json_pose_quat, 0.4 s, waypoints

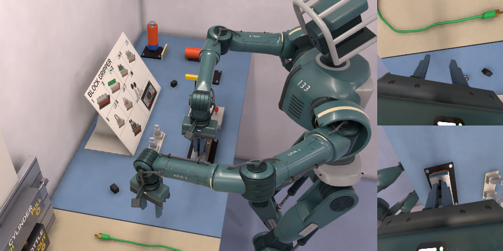R 430 62 114, 0 -1 -100, 98 -21 0, 8. L 581 299 90, -1 0 -100, 83 -56 -1, 46. Base. Camera 498 1096 1161, -2 -74 -67, -100 2 2
{"right": {"position": [0.430, 0.062, 0.114], "rotation": [0.003, 0.778, 0.628, -0.003], "gripper": 0.008}, "left": {"position": [0.581, 0.299, 0.090], "rotation": [0.002, -0.883, -0.470, 0.003], "gripper": 0.046}, "base": [0.000, 0.000, 0.000]}

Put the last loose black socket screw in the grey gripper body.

{"right": {"position": [0.429, 0.062, 0.106], "rotation": [-0.001, 0.779, 0.627, 0.000], "gripper": 0.000}}
